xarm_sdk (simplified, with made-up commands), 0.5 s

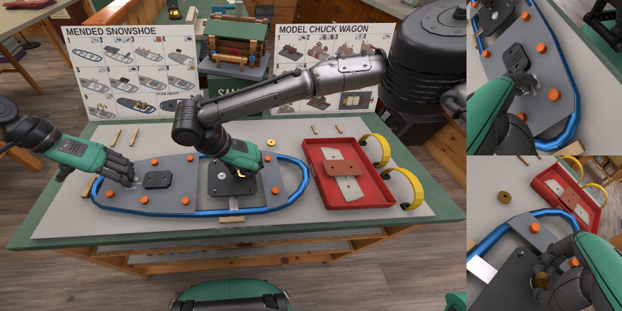R 411 -48 878, 0 -1 -100, 12 -99 1, 17, tips 11 30 124, 25 60 125, 6 64 125, -10 43 56, -22 42 51. L 398 321 876, 1 24 -97, 0 97 24, 96, tips 15 29 114, 21 -122 114, 4 -122 115, -13 -123 111, -29 -119 90. Base. Head -3 43. Camera 139 -5 1280, 63 -4 -78, -6 -100 1
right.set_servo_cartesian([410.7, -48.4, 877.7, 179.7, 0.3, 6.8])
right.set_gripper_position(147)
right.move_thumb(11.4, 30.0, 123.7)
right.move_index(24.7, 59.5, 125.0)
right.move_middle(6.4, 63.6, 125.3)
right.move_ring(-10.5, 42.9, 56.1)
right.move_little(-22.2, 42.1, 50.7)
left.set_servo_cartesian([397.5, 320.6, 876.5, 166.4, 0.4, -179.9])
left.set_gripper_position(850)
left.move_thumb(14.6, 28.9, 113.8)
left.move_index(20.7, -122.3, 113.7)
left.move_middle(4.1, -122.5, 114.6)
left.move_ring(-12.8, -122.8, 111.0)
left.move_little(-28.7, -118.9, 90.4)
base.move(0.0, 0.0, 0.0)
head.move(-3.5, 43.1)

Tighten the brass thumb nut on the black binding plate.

right.set_servo_cartesian([410.8, -49.1, 877.6, 179.8, 0.5, 9.8])
right.set_gripper_position(182)
right.move_thumb(11.4, 27.3, 124.2)
right.move_index(24.5, 61.9, 125.1)
right.move_middle(6.4, 65.8, 125.7)
right.move_ring(-10.7, 43.2, 56.0)
right.move_little(-21.8, 42.1, 50.6)
left.set_servo_cartesian([396.4, 323.4, 870.3, 164.3, -0.2, -179.9])
left.move_thumb(15.2, 28.6, 113.7)
left.move_index(20.7, -122.6, 113.3)
left.move_middle(4.1, -118.0, 117.6)
left.move_ring(-12.9, -122.6, 111.3)
left.move_little(-28.4, -119.0, 90.3)
base.move(0.0, 0.1, 0.0)
